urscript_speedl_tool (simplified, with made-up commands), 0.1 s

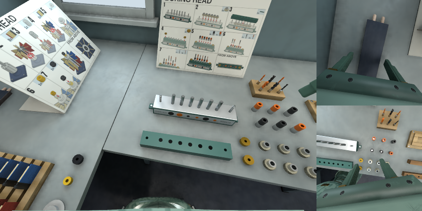R 360 224 202, -3 98 17, 98 0 18, 60. L -689 424 281, 5 96 26, 98 0 -18, 90. Base. Head 0 55. Camera 457, 0 82 57, 100 0 0

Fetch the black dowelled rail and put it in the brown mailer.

right: speedl(in_tool([0.000, 0.000, 0.000, 0.00, 0.00, 0.00]), a=5)
right: rq_move(116)
left: speedl(in_tool([-0.012, 0.006, 0.015, 0.00, 0.00, 0.00]), a=5)
left: rq_move(46)
set_base([0.000, 0.000, 0.00])
set_head([0.00, 0.00])
